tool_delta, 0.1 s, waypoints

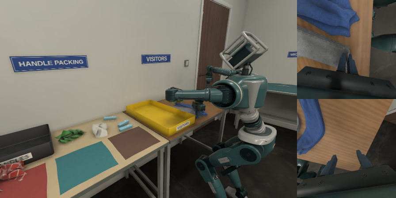R 612 335 1375, -1 100 0, 37 0 93, 61. L 402 492 1038, -1 100 4, 32 4 -95, 7. Base. Camera 1287, -1 30 95, 100 2 0

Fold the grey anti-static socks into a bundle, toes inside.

R501500500 L500499502499500500501 B500501500
